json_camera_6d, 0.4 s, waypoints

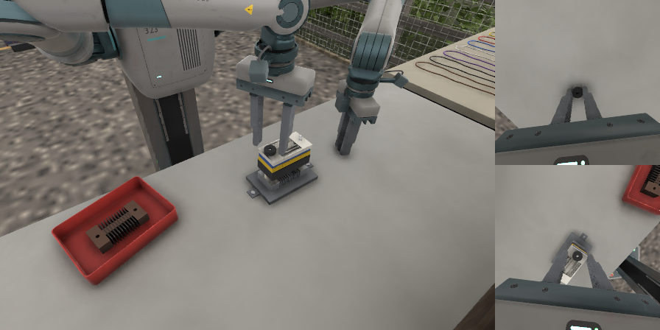R 47 -46 580, 1 72 70, -87 -34 36, 48. L 261 -51 759, 1 72 70, 13 69 -71, 25. Base. Camera 512, -1 -72 -70
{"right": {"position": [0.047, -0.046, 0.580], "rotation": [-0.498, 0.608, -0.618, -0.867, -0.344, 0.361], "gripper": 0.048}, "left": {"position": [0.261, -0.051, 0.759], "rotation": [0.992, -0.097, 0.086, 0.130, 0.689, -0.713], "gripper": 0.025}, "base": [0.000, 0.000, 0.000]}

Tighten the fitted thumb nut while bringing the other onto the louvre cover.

{"right": {"position": [-0.012, -0.016, 0.508], "rotation": [-0.491, 0.614, -0.618, -0.871, -0.342, 0.353], "gripper": 0.073}, "left": {"position": [0.232, -0.089, 0.698], "rotation": [0.993, -0.090, 0.080, 0.120, 0.689, -0.715], "gripper": 0.013}, "base": [0.000, 0.000, 0.001]}
